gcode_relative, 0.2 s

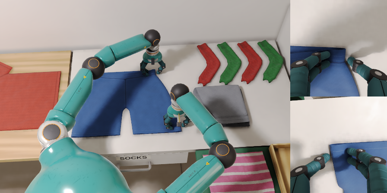R 545 -18 20, 0 0 -100, -69 73 0, 38, tips 0 -28 146, 12 27 147, -12 27 147. L 709 261 19, 1 1 -100, 68 -73 0, 38, tips 0 28 146, 12 -27 146, -12 -27 146. Base. Camera -172 -493 1377, 44 40 -80, 65 -76 -2

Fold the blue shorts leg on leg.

T1 G91 G1 X-0.1 Y-0.1 Z-3.4 A0.0 B0.0 C0.0 S38.4
T2 G91 G1 X0.0 Y0.1 Z-0.6 A0.0 B0.0 C0.0 S38.4
